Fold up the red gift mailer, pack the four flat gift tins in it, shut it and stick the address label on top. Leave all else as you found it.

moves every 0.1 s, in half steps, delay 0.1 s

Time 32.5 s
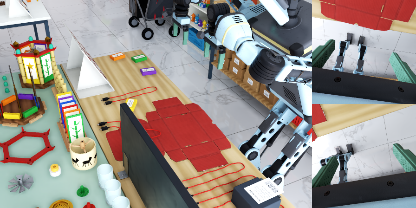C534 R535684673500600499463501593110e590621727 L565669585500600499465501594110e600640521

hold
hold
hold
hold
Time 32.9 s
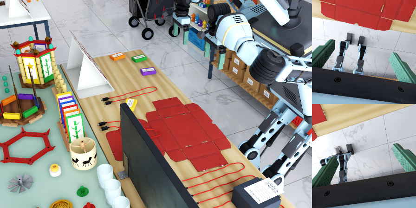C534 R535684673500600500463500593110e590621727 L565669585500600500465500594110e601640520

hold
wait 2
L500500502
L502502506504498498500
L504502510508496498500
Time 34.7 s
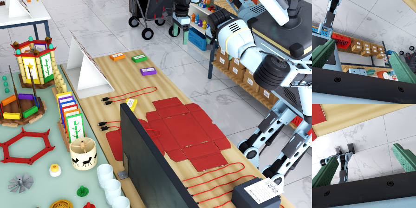C534 R535683673500600499463501593110e590621727 L577662607521580557424476561110e604642511

L509442542541460451500e510510476
L503432538541458445500e512510474
L494428530541456439500e514508472
L482426522541456433500e514510472
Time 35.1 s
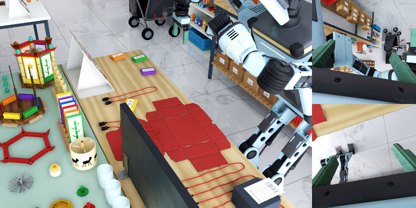C534 R535683673500600499464501593110e590621727 L578649616524549584404497529110e606643506

L468420511543454429500e516510470
L454424499543454423500e516514470
L442430487541456419500e516512472
L428438473543456415500e516510474
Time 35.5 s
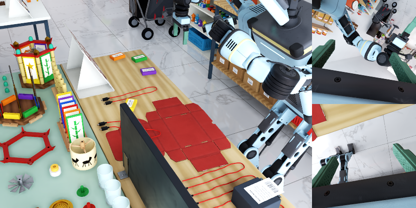C534 R535683673500600500463500593110e590621727 L570633617508511599412547502110e610645500

L419450461543456411500
L413466449543456409500
L407488437545456407500
L407508427545458407500
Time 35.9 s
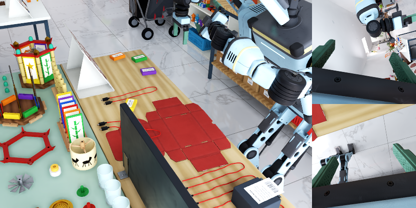C534 R535684673500600500464501593110e590621727 L552623608473485595461592503110e614648494

L409528419545458407500
L415548411545456407500
L427568407543456409500e522506476
L443586407543456409500e522508476
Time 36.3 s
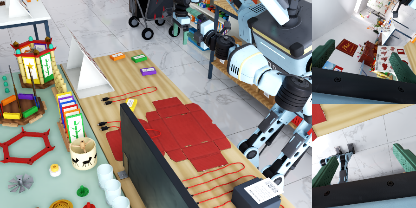C534 R535684673500600500463501593110e590621727 L533631590434490575525591534110e619649489

L461600407543456411500e522512476
L479612410539454415500e522508478
L497616412535452419500e522504480
L515618420533454421500e520506482
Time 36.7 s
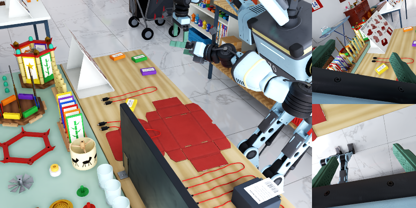C534 R535683673500600499463501593110e590621727 L526654570416522550554546571110e624651484

L531618424531454424500e520510482
L547614431525454426500e520504484
L561604439521456430500
L571594445517458434500
